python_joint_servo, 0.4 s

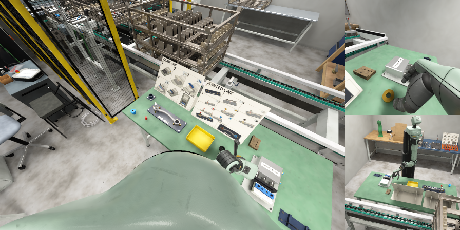R joints 47 -11 129 -25 -80 74, 329 -367 945, 43 -20 -88, -43 -90 -1, 33, tips 20 21 149, 19 92 150, 8 53 89, -13 49 80. Torso joints 704. Base. Camera 101 11 1674, 57 8 -82, 14 -99 0
arm.servo_j([0.827, -0.198, 2.255, -0.433, -1.393, 1.286])
arm.gripper.move(0.033)
arm.move_thumb(0.020, 0.021, 0.149)
arm.move_index(0.019, 0.092, 0.150)
arm.move_middle(0.008, 0.053, 0.089)
arm.move_ring(-0.013, 0.049, 0.080)
torso.move(0.704)
base.move(0.000, 0.000, 0.000)

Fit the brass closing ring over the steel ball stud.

arm.servo_j([0.820, -0.192, 2.239, -0.442, -1.387, 1.296])
arm.gripper.move(0.032)
arm.move_thumb(0.020, 0.020, 0.149)
arm.move_ring(-0.013, 0.049, 0.079)
